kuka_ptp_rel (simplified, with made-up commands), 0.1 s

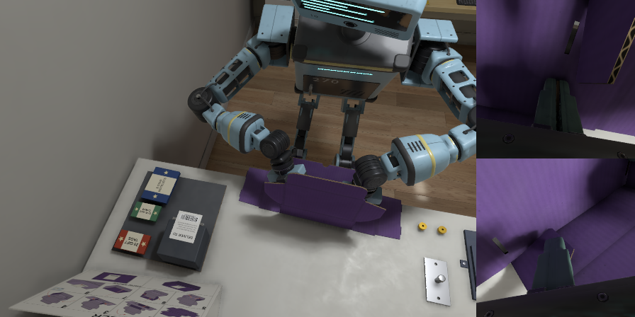R joints 100 40 -74 111 -121 61 -101, 570 -78 867, 46 45 -77, 0 86 51, 0. L joints 131 24 -109 94 -88 72 -111, 549 97 836, 10 0 -99, 0 100 0, 2. Torso joints 348. Base. Camera 1036 -83 1812, -52 -20 -83, -24 97 -7

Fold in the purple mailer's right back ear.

R: PTP_REL {A1 -0.49, A2 4.02, A3 0.33, A4 2.53, A5 2.93, A6 -2.93, A7 -2.22}
L: PTP_REL {A1 -0.06, A2 -0.02, A3 -0.04, A4 0.00, A5 -0.04, A6 -0.05, A7 0.04}
L: GRIP(0.0)
